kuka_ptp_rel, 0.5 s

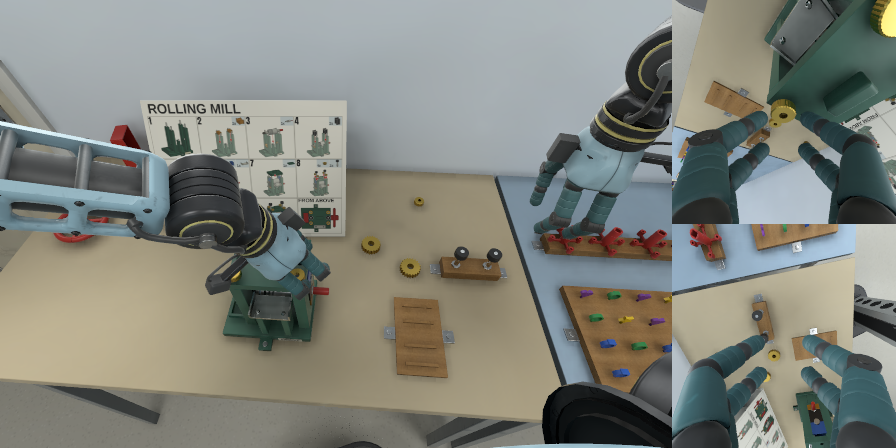R joints 137 101 -119 126 -86 108 58, 331 -401 1129, 1 0 -100, -86 50 0, 36, tips 19 -26 131, 19 26 131, -19 26 131, -19 -26 131. L joints 123 18 -124 118 -81 33 112, 391 -50 1059, 15 -40 -90, 95 32 2, 30, tips 18 23 131, 19 -23 131, -19 -23 131, -19 23 131. Torso joints 792. Base. Camera 126 -22 1486, 60 -17 -78, -28 -96 0

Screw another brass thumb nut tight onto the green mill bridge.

R: PTP_REL {A1 0.05, A2 -0.16, A3 0.02, A4 0.07, A5 0.13, A6 0.02, A7 0.22}
R: GRIP(35.6)
L: PTP_REL {A1 -0.39, A2 -2.10, A3 1.53, A4 1.19, A5 -9.02, A6 5.85, A7 23.39}
L: GRIP(22.1)
L: SET_thumb({thumb_x 0.0, thumb_y -4.1, thumb_z 0.1})
L: SET_index({index_x 0.0, index_y 3.4, index_z 0.0})
L: SET_middle({middle_x 0.0, middle_y 9.4, middle_z 0.5})
L: SET_ring({ring_x 0.0, ring_y -8.9, ring_z 0.0})
